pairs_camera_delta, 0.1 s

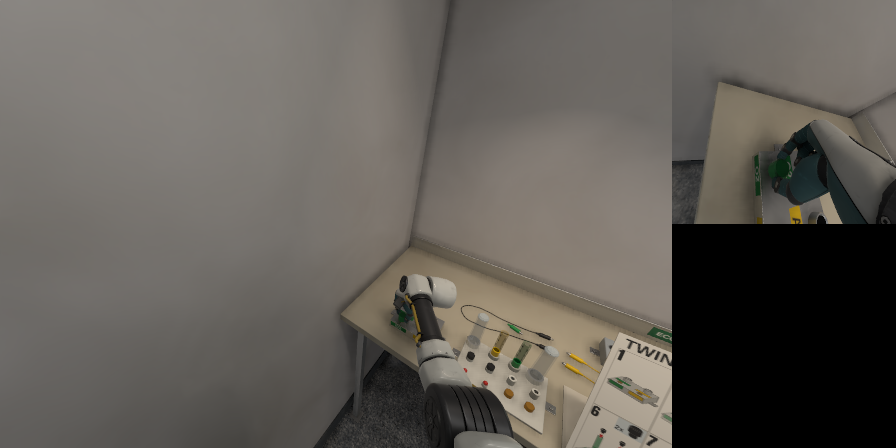R 221 301 819, 0 87 49, -29 -47 84, 12, tips 12 27 125, 19 63 125, 7 44 70, -10 41 62, -22 40 56. Base. Camera 719, 0 -87 -49

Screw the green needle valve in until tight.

position x=+0 y=+0 z=+0 rotation rx=-0.1 ry=+0.0 rz=+0.0 grip=-12 thumb thumb_x=+7 thumb_y=+7 thumb_z=-3 index index_x=-2 index_y=-7 index_z=-3 middle middle_x=+0 middle_y=+0 middle_z=-1 ring ring_x=+0 ring_y=+0 ring_z=+0 little little_x=+1 little_y=+0 little_z=+0 | base forward=+0 left=+0 turn_left=+0.0
